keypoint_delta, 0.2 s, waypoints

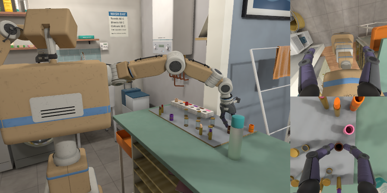R 435 454 978, 23 97 11, 42 0 -91, 23, tips 0 -19 146, 0 20 147. L -610 216 1229, 0 100 0, 93 0 36, 126, tips 0 75 146, 0 -74 147. Base. Camera 501, -1 27 96, 100 2 0

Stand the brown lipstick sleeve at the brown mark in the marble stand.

R499500499507501485493501515t500504500i500498500 L500500500500500500500500500 B500500500
